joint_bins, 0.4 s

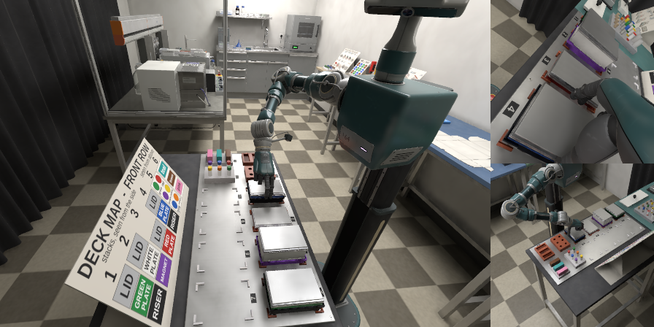R joints 25 83 -61 135 81 -38 -37, 285 -160 49, 0 1 -100, 20 98 1, 96, tips 15 -9 124, 24 102 125, 7 102 125, -10 42 59, -22 41 53. Torso joints 783. Base. Camera 595 481 613, -27 -79 -55, -96 29 5

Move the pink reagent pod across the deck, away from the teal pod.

136 137 136 138 141 121 130 248 128 131 128 128 127 128 128 126 128 128 127 131 128 127 131 128 128 128 128
